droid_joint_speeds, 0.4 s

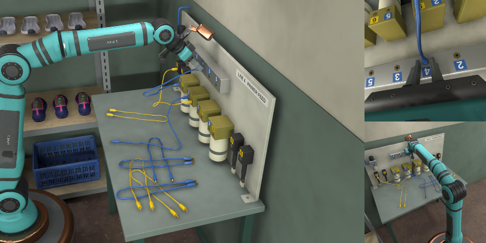R joints 4 7 79 0 49 -1, 881 -52 317, 69 -4 -72, 6 100 0, 22. Camera 277 -1407 983, 31 79 -53, 93 -35 2

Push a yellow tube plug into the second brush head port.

[0.00, -0.01, -0.03, 0.00, 0.04, 0.00, 0.80]
